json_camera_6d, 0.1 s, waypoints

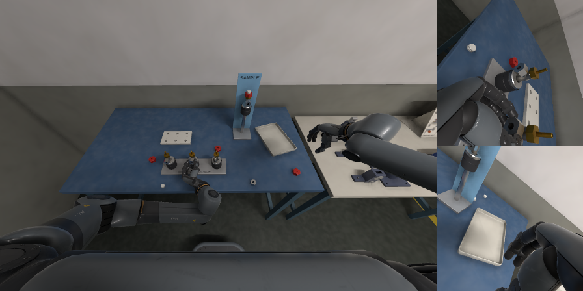R 400 -4 605, -1 62 79, 0 -79 62, 43, tips 16 17 123, 26 77 124, 6 76 124, -13 40 67. L -129 84 704, 0 -79 62, 84 -33 -42, 20, tips 16 -29 123, 25 -66 125, 6 -64 124, -14 -43 57. Base. Head 0 52. Camera 697, 0 -62 -79
{"right": {"position": [0.400, -0.004, 0.605], "rotation": [-1.000, -0.007, -0.002, 0.004, -0.786, 0.618], "gripper": 0.043, "thumb": [0.016, 0.017, 0.123], "index": [0.026, 0.077, 0.124], "middle": [0.006, 0.076, 0.124], "ring": [-0.013, 0.040, 0.067]}, "left": {"position": [-0.129, 0.084, 0.704], "rotation": [-0.538, -0.518, -0.664, 0.843, -0.333, -0.423], "gripper": 0.020, "thumb": [0.016, -0.029, 0.123], "index": [0.025, -0.066, 0.125], "middle": [0.006, -0.064, 0.124], "ring": [-0.014, -0.043, 0.057]}, "base": [0.000, 0.000, 0.000], "head": [0.000, 0.907]}

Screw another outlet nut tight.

{"right": {"position": [0.400, -0.003, 0.604], "rotation": [-1.000, 0.002, -0.014, -0.010, -0.788, 0.616], "gripper": 0.044, "thumb": [0.017, 0.017, 0.124], "index": [0.026, 0.077, 0.124], "middle": [0.006, 0.076, 0.124], "ring": [-0.013, 0.040, 0.066]}, "left": {"position": [-0.130, 0.085, 0.702], "rotation": [-0.589, -0.497, -0.637, 0.808, -0.364, -0.463], "gripper": 0.024, "thumb": [0.016, -0.026, 0.123], "index": [0.025, -0.069, 0.125], "middle": [0.006, -0.067, 0.124], "ring": [-0.014, -0.043, 0.057]}, "base": [0.000, 0.000, -0.001], "head": [-0.007, 0.907]}
